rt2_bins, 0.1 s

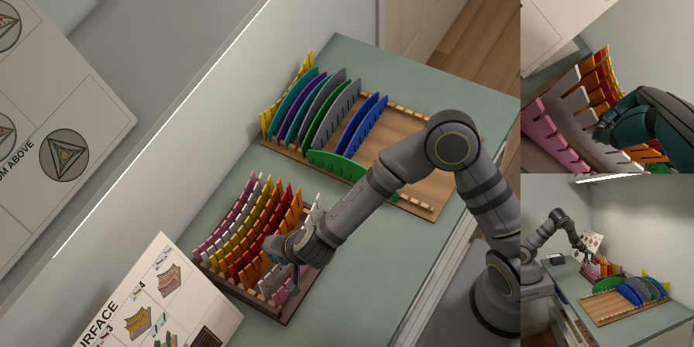R 500 139 104, 1 -12 -99, 100 -5 2, 0, tips 14 33 105, 19 44 105, 4 45 105. Base. Camera 10 623 1453, 40 -40 -83, -83 -55 -14

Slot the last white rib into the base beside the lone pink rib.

0 128 129 127 128 128 128 255 128 128 128 128 128 128 128 128 128 128 128 128
